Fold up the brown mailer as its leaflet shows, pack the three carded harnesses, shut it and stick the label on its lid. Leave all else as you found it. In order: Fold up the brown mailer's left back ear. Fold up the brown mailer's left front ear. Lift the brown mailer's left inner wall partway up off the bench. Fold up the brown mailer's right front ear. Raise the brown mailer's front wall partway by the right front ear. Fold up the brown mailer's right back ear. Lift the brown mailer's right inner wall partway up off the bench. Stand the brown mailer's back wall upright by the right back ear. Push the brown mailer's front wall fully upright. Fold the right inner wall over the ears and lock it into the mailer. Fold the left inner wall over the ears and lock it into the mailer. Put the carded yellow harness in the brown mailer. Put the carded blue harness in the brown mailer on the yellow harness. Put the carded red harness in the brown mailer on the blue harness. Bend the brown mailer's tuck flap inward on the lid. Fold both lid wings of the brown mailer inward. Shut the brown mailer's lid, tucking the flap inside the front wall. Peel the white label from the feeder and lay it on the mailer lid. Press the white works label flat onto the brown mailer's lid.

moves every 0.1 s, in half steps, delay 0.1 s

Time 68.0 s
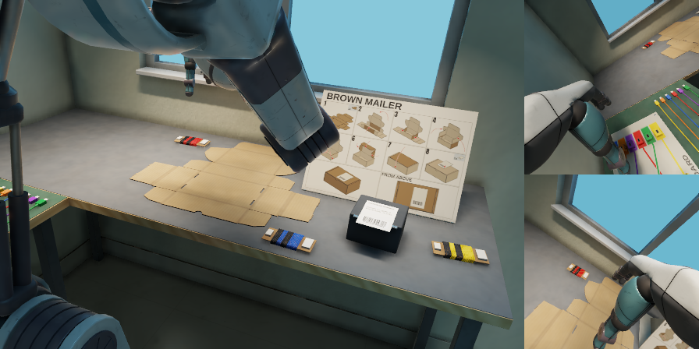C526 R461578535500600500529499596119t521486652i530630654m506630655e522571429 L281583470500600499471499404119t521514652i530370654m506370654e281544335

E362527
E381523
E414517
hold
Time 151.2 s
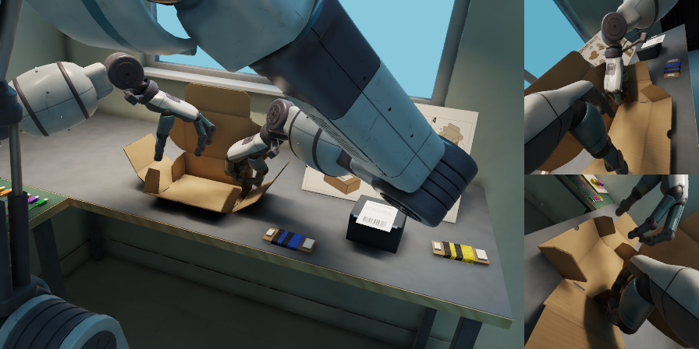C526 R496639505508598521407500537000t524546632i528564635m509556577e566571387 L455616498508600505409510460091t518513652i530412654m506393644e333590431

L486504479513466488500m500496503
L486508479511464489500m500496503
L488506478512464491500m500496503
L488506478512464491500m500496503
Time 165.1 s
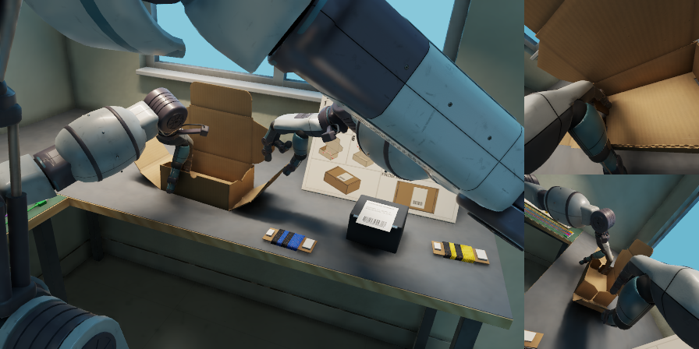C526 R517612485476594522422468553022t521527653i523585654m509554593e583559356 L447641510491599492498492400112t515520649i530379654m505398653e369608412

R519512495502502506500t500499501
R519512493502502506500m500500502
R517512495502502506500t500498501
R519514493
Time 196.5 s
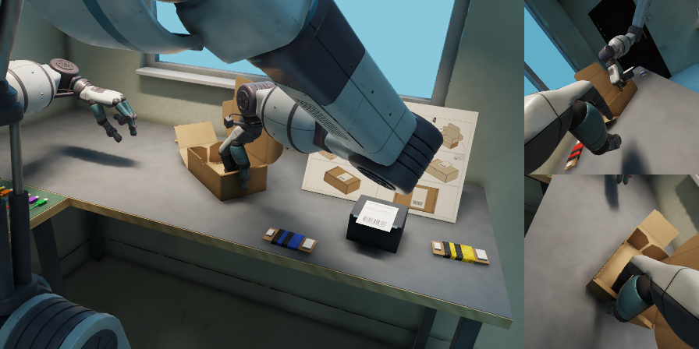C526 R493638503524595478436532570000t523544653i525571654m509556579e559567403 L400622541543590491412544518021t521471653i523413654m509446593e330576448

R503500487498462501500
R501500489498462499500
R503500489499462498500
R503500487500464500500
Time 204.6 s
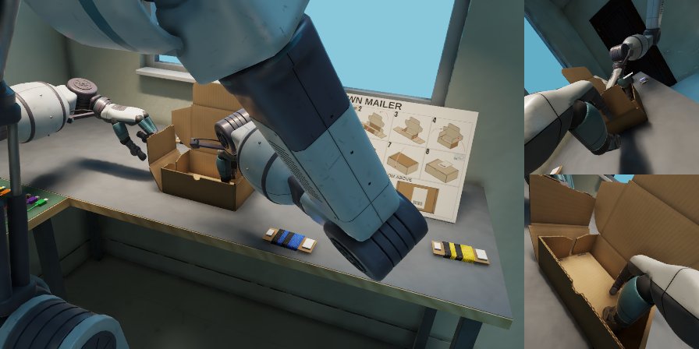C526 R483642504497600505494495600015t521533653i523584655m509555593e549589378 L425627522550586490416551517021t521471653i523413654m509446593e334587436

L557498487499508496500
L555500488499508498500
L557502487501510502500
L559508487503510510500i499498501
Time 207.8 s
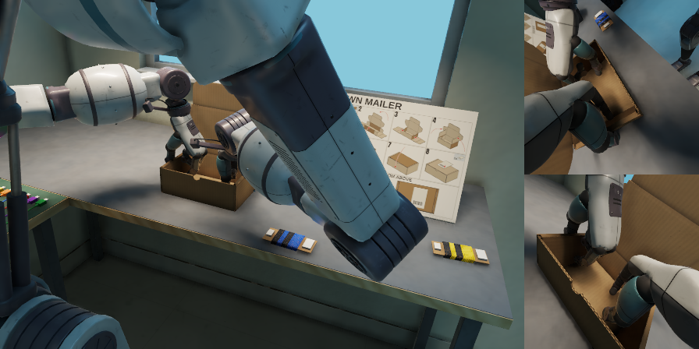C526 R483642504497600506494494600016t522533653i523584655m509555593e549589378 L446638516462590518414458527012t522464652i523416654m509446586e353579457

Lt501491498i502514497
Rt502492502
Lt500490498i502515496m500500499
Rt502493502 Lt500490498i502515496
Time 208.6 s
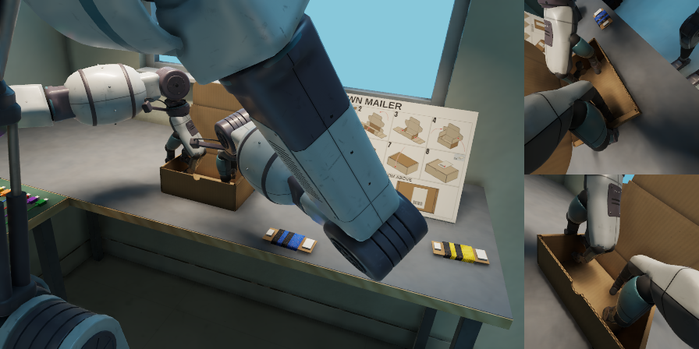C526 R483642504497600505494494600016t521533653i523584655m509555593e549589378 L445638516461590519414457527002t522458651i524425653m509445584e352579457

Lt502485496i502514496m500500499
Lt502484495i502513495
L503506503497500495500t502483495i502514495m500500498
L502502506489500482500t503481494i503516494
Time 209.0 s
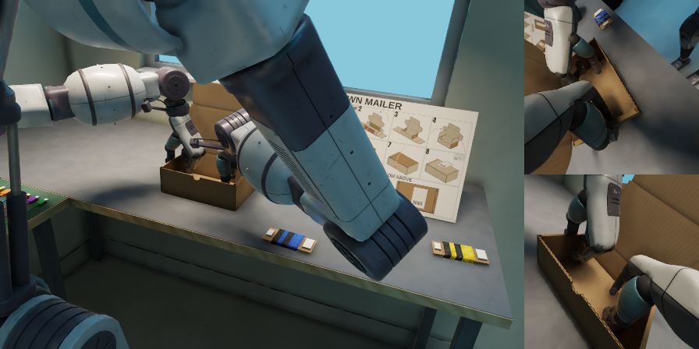C526 R483642504497600505494494600016t521533653i523584655m509555593e549589378 L444638516461590518414457527000t522456651i525429652m509445583e352579457

L500498508486500471500
L500496508485498467500t503479493i503517494
L500496506485498467500t503477492i503517493m500500499
L500496506483498467500t503475491i503517494m500500499
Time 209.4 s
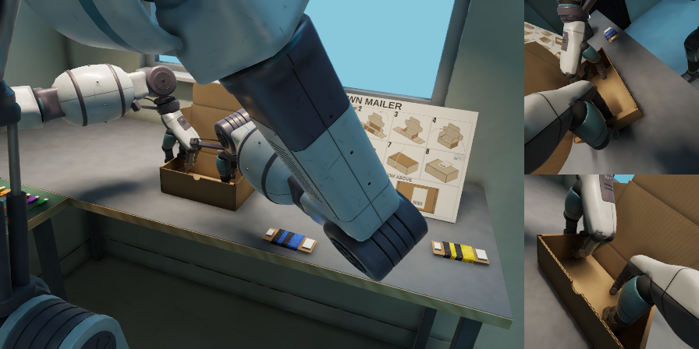C526 R483642504497600505494495600016t521533653i523584655m509555593e549589378 L445638517479597510407477529000t523457652i525432652m509444581e348580454

L498500507485500469500t503472489
L498504507488500472500t503471488i502516493
Rt503493501 L498512507491500482500t503470488i502516492m500501500
L498520507
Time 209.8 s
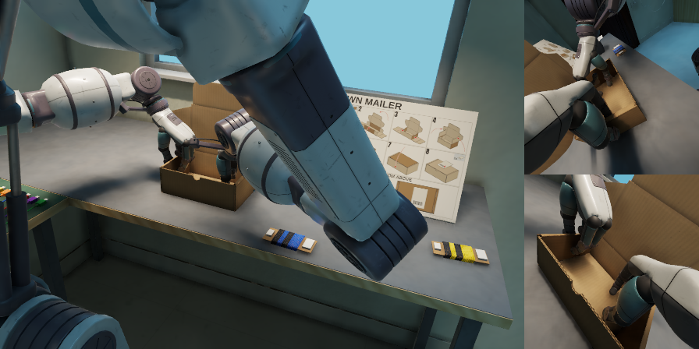C526 R483642504497600506494494600016t521533654i523584655m509555593e549589378 L445637517498600502405497531000t523458652i526434652m509443579e345582450

L498528507
L495538505
Rt503492502 L493540506t502472489i502518491m500502501
L493540506495498497500
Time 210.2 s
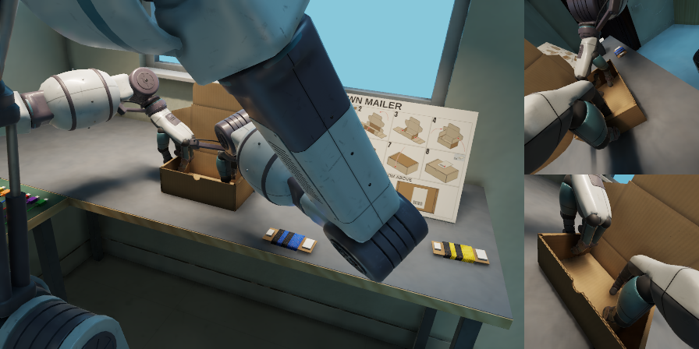C526 R483642504497600506494494600015t521534653i523584655m509555593e549589378 L445637517499600502405499531000t524457652i527434652m509442577e345582449

hold
hold
Rt503490502 L494544508t501474490i502516492
L494548508t501478492i502513494
Rt503489502 L492550508t501480493i502510496
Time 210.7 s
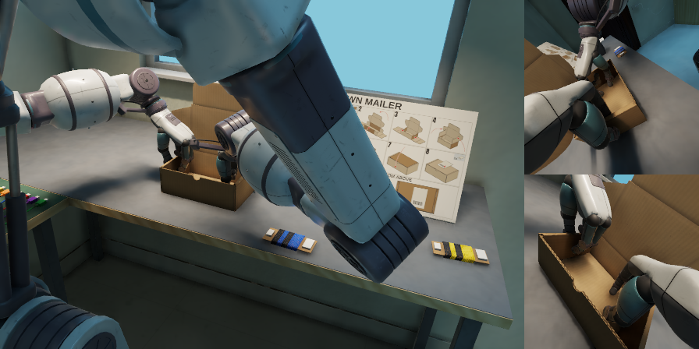C526 R483642503497600506494494600014t521535653i523584655m509555593e549589377 L445637517499600502405499531000t523458652i525434652m509442577e345582449

L490552509t500481494i501508497
Rt503488503 L490552509t500482494i501507497
Rt503487503 L490554509t500483495i501506498
Li501505498
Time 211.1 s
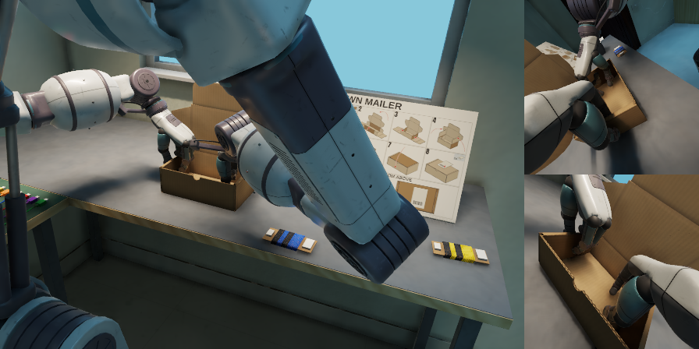C526 R483642503497600506494494600013t522536652i523584655m509555593e549589377 L445638517499600503405498531000t523459652i525435651m509443576e345582449

Lt500483495
Rt503486503
Lt500483496i500504499
Rt503486503 Li500503499
R499532502t503479503i499505500 L487540507t500492498i500502499m500500502
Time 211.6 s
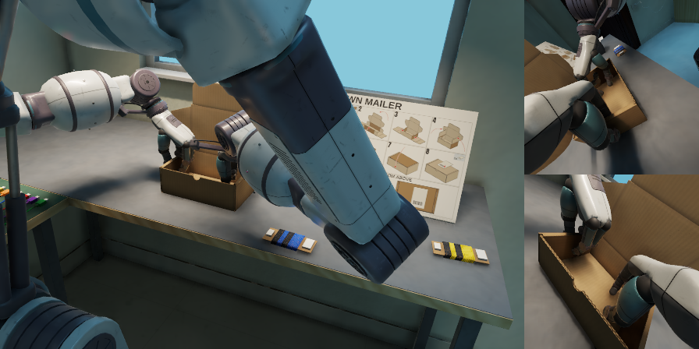C526 R483642503497600506494494600014t522535652i523584655m509555593e549589377 L445638517499600503405498531000t523460653i526435651m509443576e345583449

R500518500t503474502i498508500 L489526507t500500499i501500500m500500501
R500486500t503468501i498511500e511494493 L491512506i500499500
R499446498t503463500i499511500e519484501 L494498508t500500499
R501406502t501470497i500511500e523474510 L494492508t501500500
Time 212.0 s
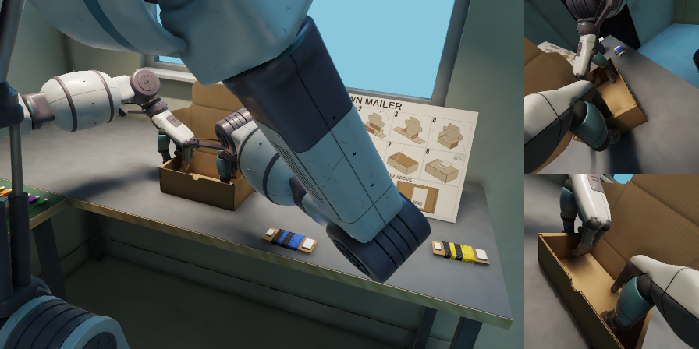C526 R483640503498600506494494600041t525513654i522593655m509555593e549589377 L445638517499600502405499531003t523462653i526434651m509443576e345583449

R502390499t498494499i500510500e522470519 L500492500t500501500i499498500m500500501
R518408489t497509500i500507500e527470509 Lt500504500i499493501m500501503
R542432479498502499500t497515501e539468492 Lt499509500i498484502m500501505
R570460469496504499500e551466468 L499494496t499511501i497481503m500501507
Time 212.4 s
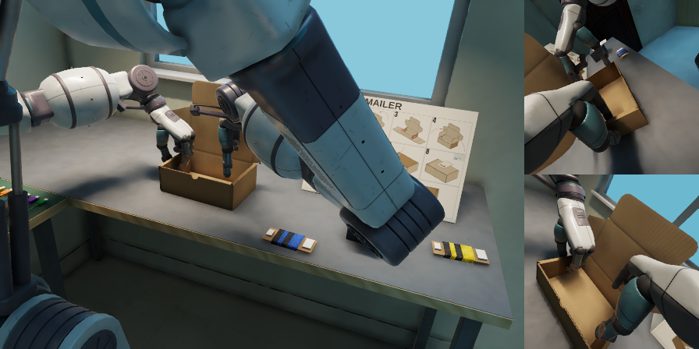C526 R485618503498600508494492600056t523503653i521605655m509555593e555584380 L445636518501600501405501530008t523465653i525429652m509443578e344582450

R595486460496506499500t499505500e560462447 L499456496t499511501i497482502m500502509
R606510453495506497500e563462432 L499424496t499511500i498485501m500501505
R609514450495506497500e562458428 L501410496498498501500t500511500i499487500m500502506
R607512451495508497500e558454429 L499404504498494501500t500511500i500488500m500500506
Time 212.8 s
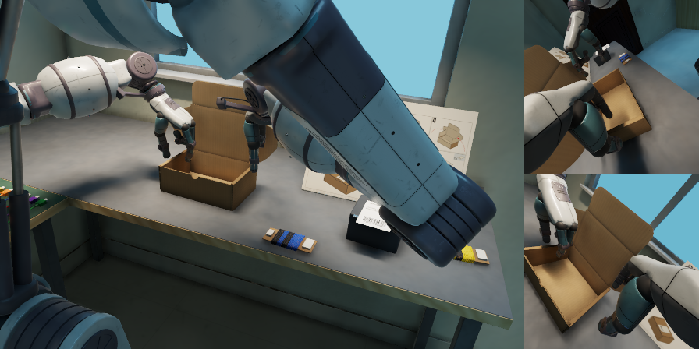C526 R504614496500600507498493600049t521510653i521605655m509555593e566576371 L445624518501600501405501530032t521478653i522407655m509445587e343580451

R607512453495508497500 L497404511498488501500t500511500i500488500
R607514453495506497500 L497402519498484501500t500511500i500488500
R608512455497506497500 L497398521499482502500t500512500i500489500
R610510454497506497500 L498396523501482502500t500510500i500490500
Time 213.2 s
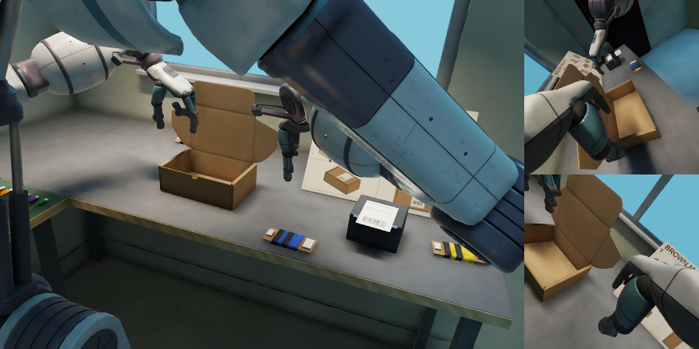C526 R526614487503600505503495600049t521510653i521605655m509555593e577567357 L445603521501600501402501521053t521492653i521391655m509445593e341574456

R607510453498508499500 L498396523501482502500
R610510454497508497500 L496398526500478500500
R607510453495506497500e539430444 L496400532501474502500
R608508455495506497500e538426448 L496414540501468502500
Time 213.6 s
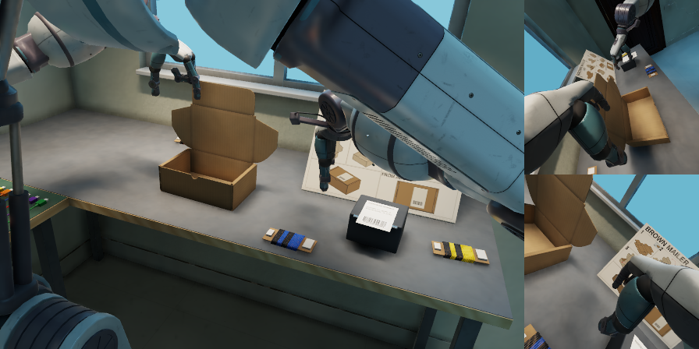C526 R548615478505600504508496600049t521510653i521605655m509555593e586555344 L444580526500600502400500507065t521500653i521384655m509445593e341567463

R610508454497506497500 L496434549502464501500
R608510455497508497500 L495460551502462501500
R608506455497508497500 L493472552505460503500
R609504457497508497500 L493482552505460503500
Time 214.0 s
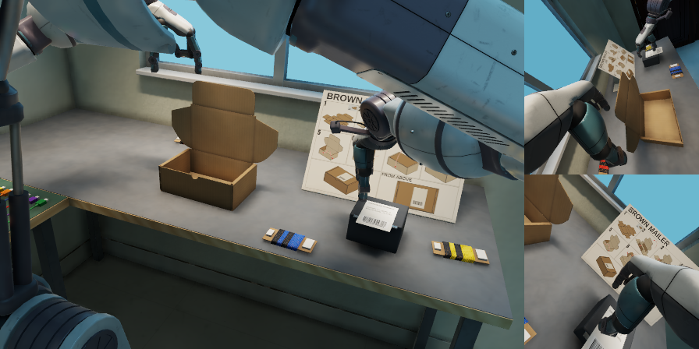C526 R570616469507600502512497599049t521510653i521605655m509555593e593540334 L443567536498600503402498482066t521500653i521384655m509445593e342562468

R608508455497506497500 L493492552503460503500
R610508454498506499500 L495500553502460501500
R610506454498506499500 L495502553505460503500
R610504456497508497500 L495506553505462503500
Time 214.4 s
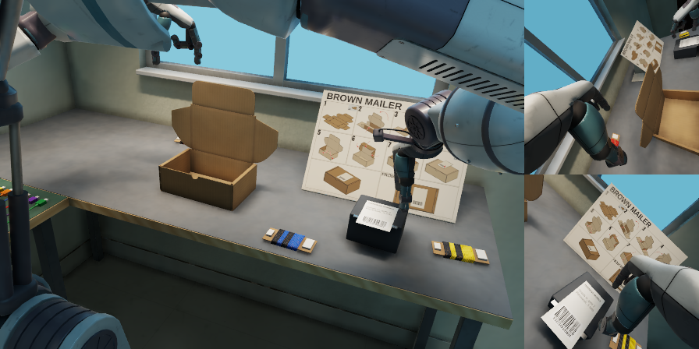C526 R592616460509600500517498599049t521510653i521605655m509555593e597526326 L442565547495600504411497455066t521500653i521384655m509445593e344560470

R608506455497508497500 L495510551505462503500
R609510457497506497500 L494518553505460503500
R606518455497506497500 L494524553505460503500
R586542465497506497500 L495532553505460503500
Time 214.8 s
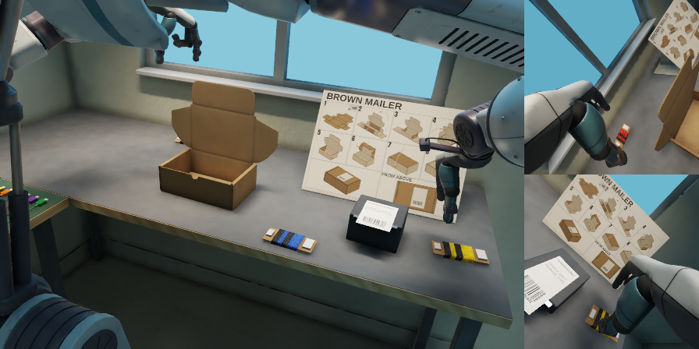C526 R613617451511599498521500598049t521510653i521605655m509555593e598515323 L440566557492600505426497433066t521500653i521384655m509445593e347559472

R554576477 L495544553505460503500
R522584488 L495564551505462503500
R507552496 L494588547505466503500
L494604541505470503500
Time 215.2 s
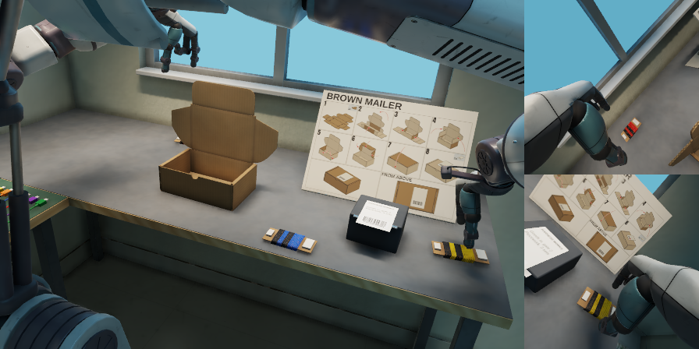C526 R624630446511599497523500597049t521510653i521605655m509555593e598520323 L439575568489599505447498415066t521500653i521384655m509445593e352561472

R496500501 L492616533503476503500
R496502499 L495620526503480503500
L495620526503480503500
L499620527502480501500
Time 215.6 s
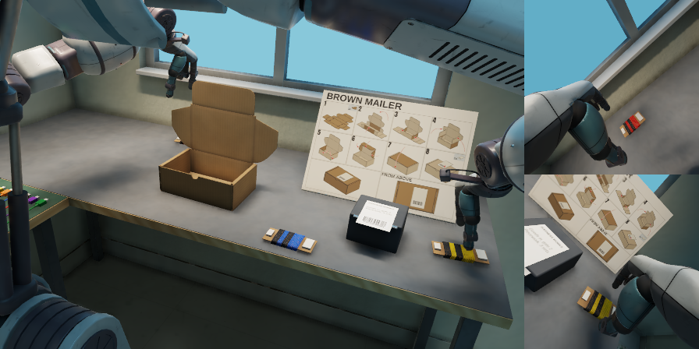C526 R623630447512599497523500597049t521510653i521605655m509555593e597521323 L438596575487599504462499408066t521500653i521384655m509445593e357568469

L499620529502484501500e529526484
L503620528502488501500e532522487
L504618530e537516492
L507594525502498501500e534512495
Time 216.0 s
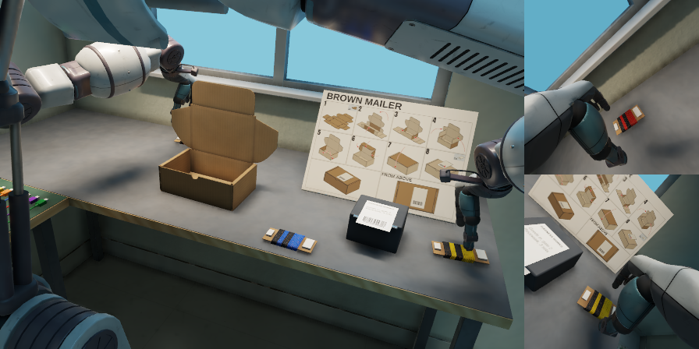C526 R624630447512599497523500597049t521510653i521605655m509555593e597521323 L438619581486599503472499404066t521500653i521384655m509445593e364573466

L504552514
hold
hold
hold
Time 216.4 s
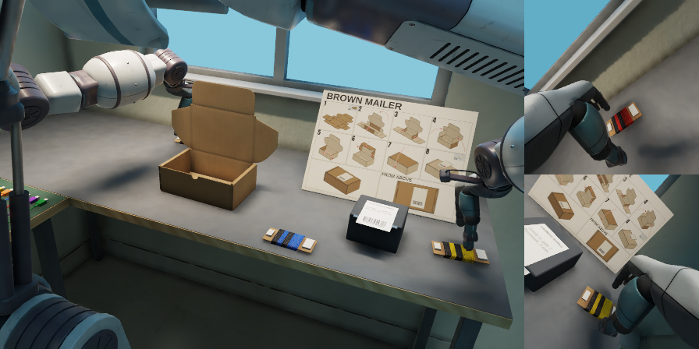C526 R624630447512599497523500597049t521510653i521605655m509555593e597521323 L439628583485599504472500404066t521500653i521384655m509445593e368574466

hold
hold
L501504498
L500504494
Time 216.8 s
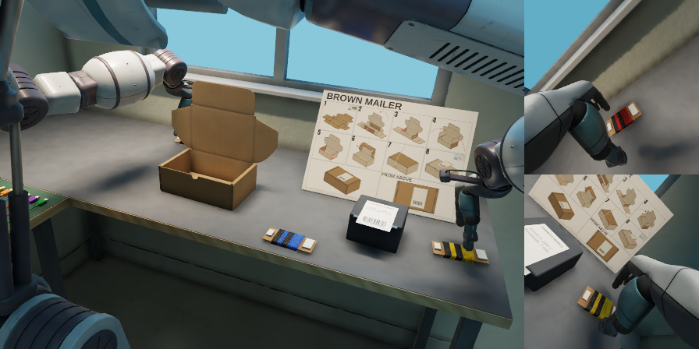C526 R623630447512599497523500597049t521510653i521605655m509555593e597521323 L438628583485599504472500404066t521500653i521384655m509445593e368574466

L500506492
hold
hold
hold
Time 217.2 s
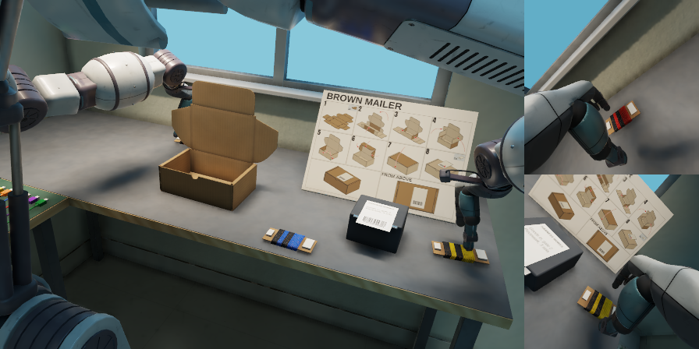C526 R623630447512599497523500597049t521510653i521605655m509555593e597521323 L438629582485599504472500404066t521500653i521384655m509445593e368575465

R502534501500502500500
R504564501500504500500
R502576499
R504556501500502500500
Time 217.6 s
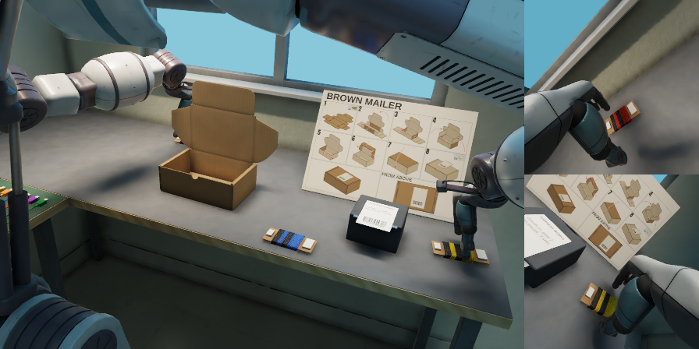C526 R624638447511599497525501597049t521510653i521605655m509555593e596527324 L438629582485599504472500404066t521500653i521384655m509445593e368575465

R501544502
R498538501
R497536495
Ri501503500
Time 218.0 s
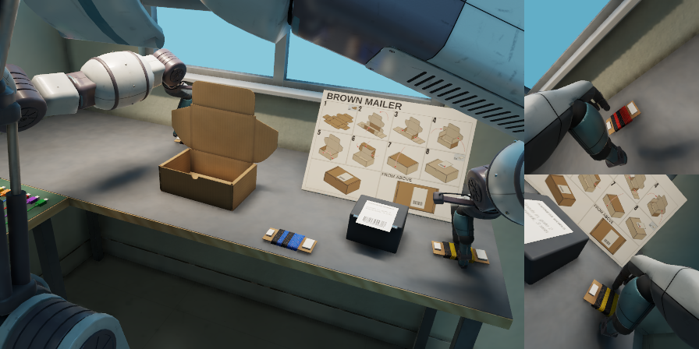C526 R624643448512599498525499597048t520510653i520603654m509555593e594533326 L438629582485599504472500404066t521500653i521384655m509445593e368574465

Rt502500500i501503500
Ri502503501
Rt503500501i502504501
Rt502504501i501496501
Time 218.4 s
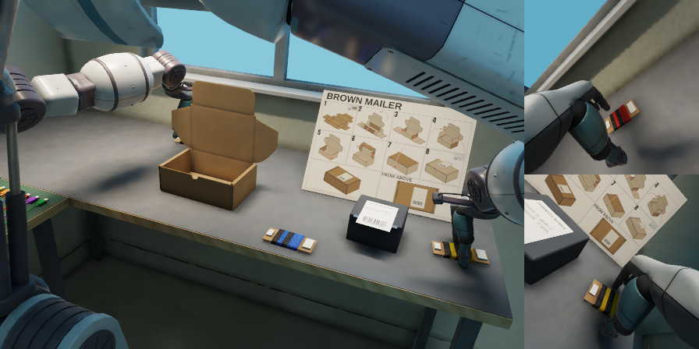C526 R624643448512599498526499597048t520510653i520603654m509555593e594533326 L438630582485599504472500404066t521500653i521384655m509445593e368575465

Rt502508500i501492500
Rt501511500i501488500
Rt502512500i502488500
R498536494t502513500i502488500
Rt502513500
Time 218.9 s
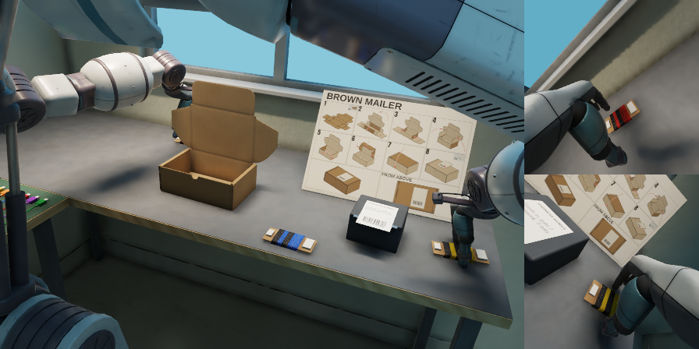C526 R624643448512599498526499597048t520511653i520602654m509555593e594533326 L438629582485599504472500404066t521500653i521384655m509445593e368575465

Rt502513500i502488500
hold
Rt502512500
Rt502512500
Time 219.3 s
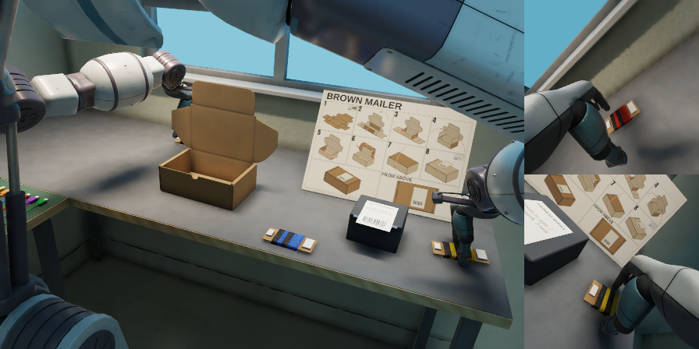C526 R624643448512599497526499597043t520515653i520602655m509555593e594533326 L438629582485599504472500404066t521500653i521384655m509445593e368575465

Rt502512500i501500500
Rt502511500i501500500
Rt502501500i501499500
Rt502504499i502491500m500499498
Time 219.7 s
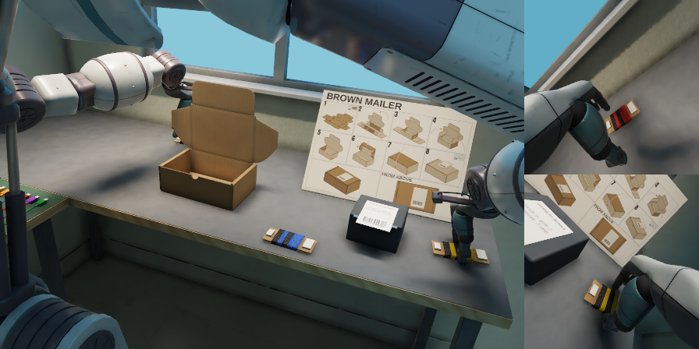C526 R624643448512599497526500597038t520521653i520603654m509555593e594533326 L438629582485599504472500404066t521500653i521384655m509445593e368575465

Rt502510498i502483499m500499496
Rt502516498i503479499
Rm500500496
Rt503515498i503480498m500500496
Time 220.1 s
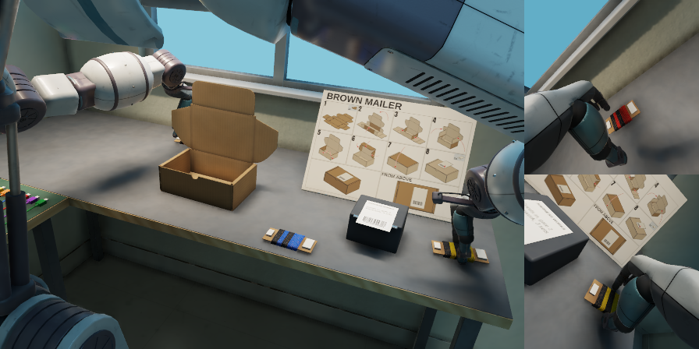C526 R624643448512599498526499597033t520524652i521599654m509554590e594533326 L438629582485599504472500404066t521500653i521384655m509445593e368575465

R499532490t503515498i503481498m500500496
R499524490m500500496
R500516492
R500508492t502514498i503480497m500500496
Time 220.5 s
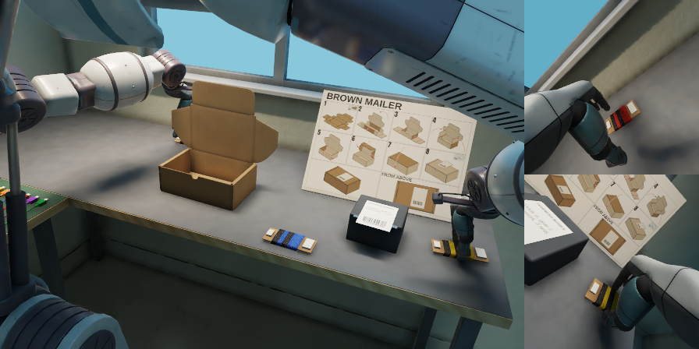C526 R624643448512599498525499597029t520527652i521598655m509554585e594533326 L438629582485599504472500404066t521500653i521384655m509445593e368575465

R500484492
R500448494m500500497
R500434500t502516497m500501497
R498458501
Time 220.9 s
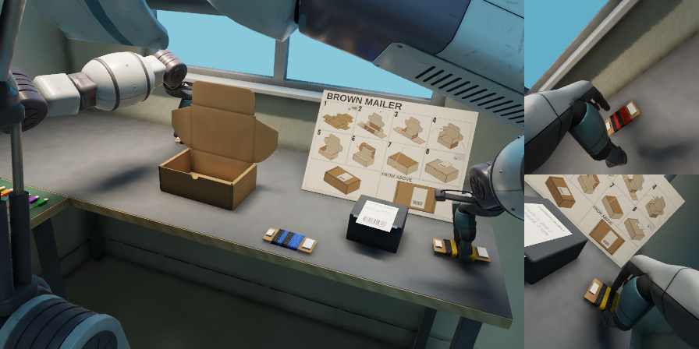C526 R625639447512599497525500597029t521526653i522596654m509554581e596529324 L439629582485599504472500404066t521500653i521384655m509445593e368575465

hold
R499506498
hold
hold
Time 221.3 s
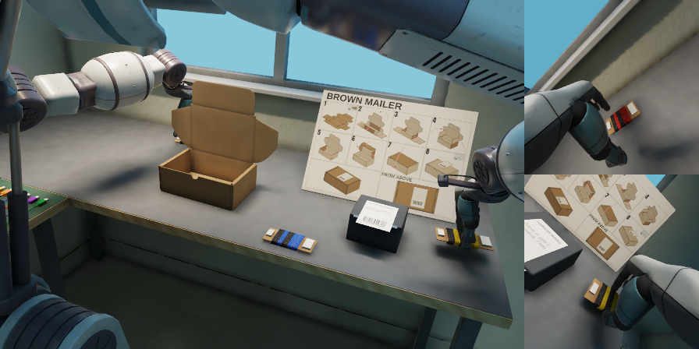C526 R624633447512599497525500597030t521526653i522596654m509555579e597525324 L438628582485599504472500404066t521500653i521384655m509445593e368575465

hold
R497504497
R497506497
hold
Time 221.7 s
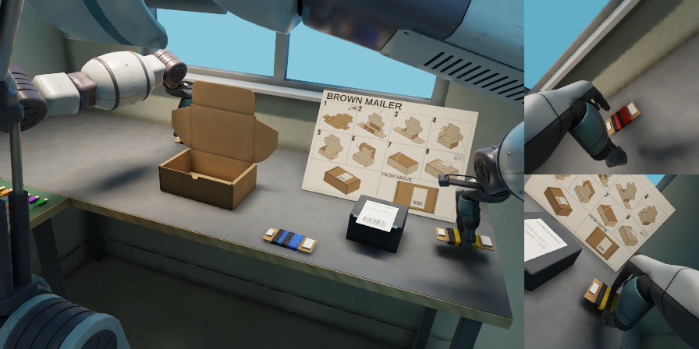C526 R624633447512599497525500597030t521526653i522596654m509555579e597525324 L439628582485599504472500404066t521500653i521384655m509445593e368575465

hold
hold
R499456498
R494414500500498500500
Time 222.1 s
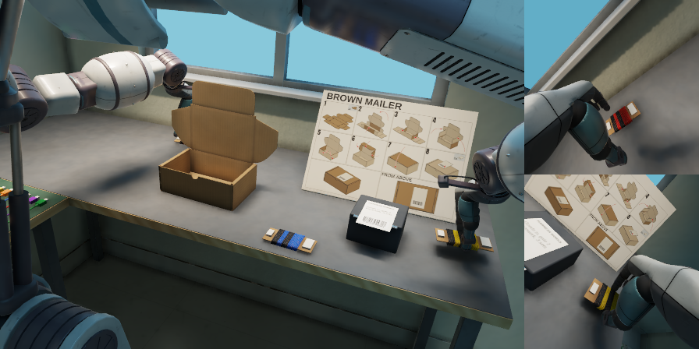C526 R624634447511599497525500597030t521526653i522596654m509555579e597525324 L439628582485599504472500404066t521500653i521384655m509445593e368575465

R468402513500490500500
R429436521500480500500
R402470530500472500500
R396486536500468500500
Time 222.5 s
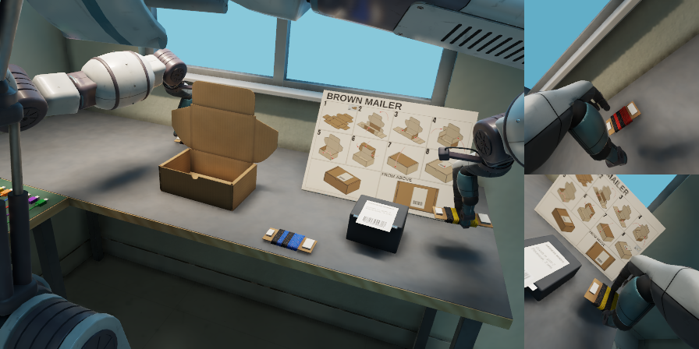C526 R618618449512599498519500598030t521525653i522596654m509555579e599514322 L438629582485599504472500404066t521500653i521384655m509445593e368575465

R389498540501466502500
R389500540501466502500e495540522
R386502539501468502500e495542528
R388498538501468502500
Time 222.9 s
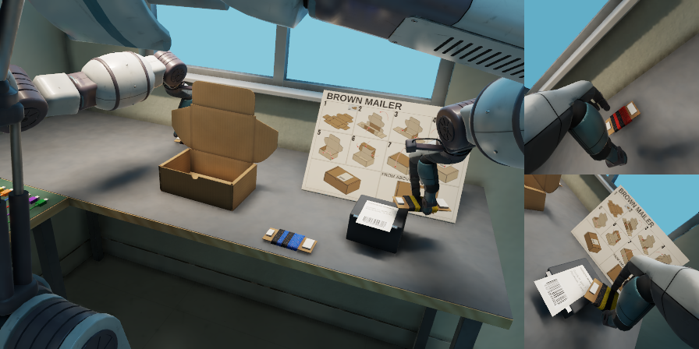C526 R596617456512599501497500600030t521525653i522596654m509555579e598519324 L439629582485599504472500404066t521500653i521384655m509445593e368575465

R387500536501466502500
R388500538501466502500
R388498538500466500500
R388500538500468500500
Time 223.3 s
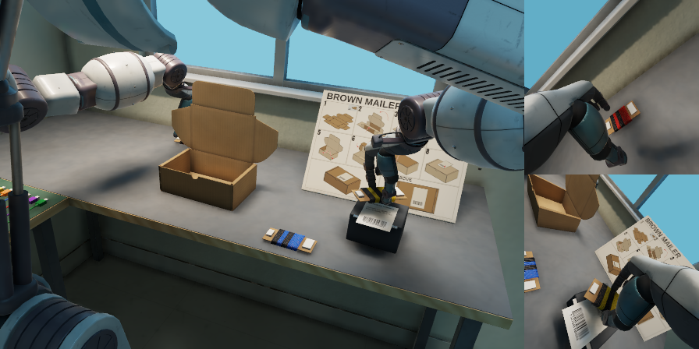C526 R574616464512599504474499596030t521525653i522596654m509555579e597529331 L439629582485599504472500404066t521500653i521384655m509445593e368575465

R388498538501468502500
R388500538501468502500
R390498538501466502500
R388500538500466500500
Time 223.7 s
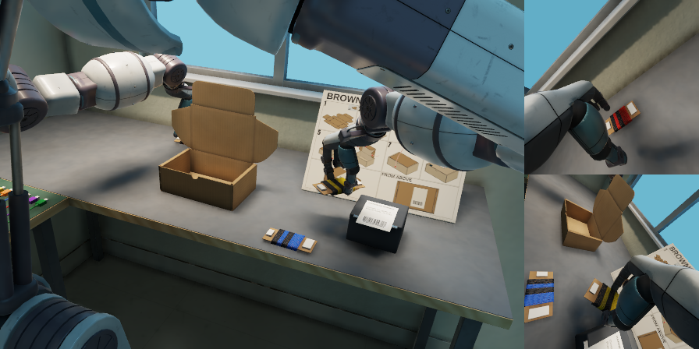C526 R551616472511599507453499588030t521525653i522596654m509555579e593540340 L439629582485599504472500404066t521500653i521384655m509445593e368575465

R390498538500468500500t500517497i502483498m500501500
R388500538501468502500
R390498538501468502500
R388500538501466502500
